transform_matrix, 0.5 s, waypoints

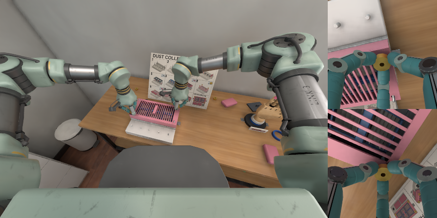R 499 -77 105, 0 0 -100, 95 -32 0, 17, tips 0 -15 145, 14 8 145, -15 10 146. L 466 179 105, 1 0 -100, -2 100 0, 17, tips 0 16 145, 14 -9 145, -15 -6 145. Base. Head 0 52. Camera 101 1 590, 61 0 -79, 0 -100 0
right matrix: 0.320 0.947 0.002 0.499 0.947 -0.320 0.003 -0.077 0.003 0.001 -1.000 0.105; gripper: 0.017; thumb: 0.000 -0.015 0.145; index: 0.014 0.008 0.145; middle: -0.015 0.010 0.146
left matrix: -1.000 -0.023 0.006 0.466 -0.023 1.000 0.004 0.179 -0.006 0.004 -1.000 0.105; gripper: 0.017; thumb: 0.000 0.016 0.145; index: 0.014 -0.009 0.145; middle: -0.015 -0.006 0.145
base: 0.000 0.000 0.000
head: -0.001 0.906

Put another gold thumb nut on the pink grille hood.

right matrix: 0.997 -0.080 0.001 0.499 -0.080 -0.997 -0.003 -0.078 0.001 0.002 -1.000 0.104; gripper: 0.003; thumb: -0.002 0.004 0.134; index: -0.006 -0.001 0.133; middle: 0.011 -0.007 0.127
left matrix: -0.253 0.967 0.002 0.465 0.967 0.253 -0.001 0.179 -0.002 0.001 -1.000 0.103; gripper: 0.003; thumb: 0.001 -0.001 0.137; index: -0.009 0.007 0.128; middle: 0.011 0.003 0.129
base: 0.000 0.001 0.001
